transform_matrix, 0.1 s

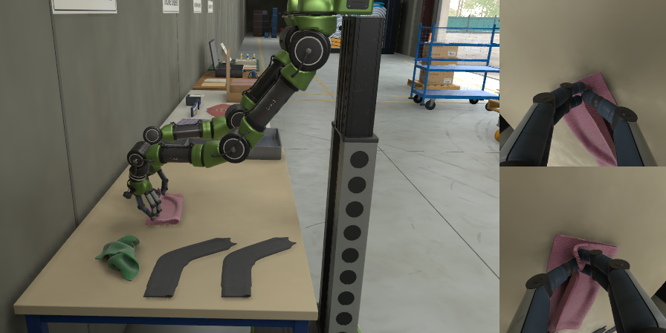R 616 -118 857, -37 -7 -93, -80 -48 36, 0, tips 0 -8 144, 12 1 145, -12 1 145. L 605 98 855, -37 7 -93, 80 -48 -36, 0, tips 0 9 146, 12 -5 147, -12 -8 146. Base. Camera 254 1590 1556, 0 -95 -32, -100 -1 2
right matrix: 0.467 -0.803 -0.369 0.616 -0.876 -0.476 -0.071 -0.118 -0.119 0.357 -0.927 0.857; gripper: 0.000; thumb: 0.000 -0.008 0.144; index: 0.012 0.001 0.145; middle: -0.012 0.001 0.145
left matrix: 0.468 0.801 -0.372 0.605 0.875 -0.480 0.068 0.098 -0.124 -0.357 -0.926 0.855; gripper: 0.000; thumb: 0.000 0.009 0.146; index: 0.012 -0.005 0.147; middle: -0.012 -0.008 0.146
base: 0.000 0.000 0.000

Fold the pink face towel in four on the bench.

right matrix: 0.465 -0.797 -0.387 0.620 -0.877 -0.473 -0.079 -0.118 -0.120 0.376 -0.919 0.849; thumb: 0.000 0.016 0.129; index: 0.012 -0.019 0.134; middle: -0.012 -0.017 0.135
left matrix: 0.475 0.793 -0.383 0.610 0.871 -0.486 0.074 0.098 -0.127 -0.368 -0.921 0.847; thumb: 0.000 -0.021 0.127; index: 0.012 0.018 0.134; middle: -0.012 0.015 0.135
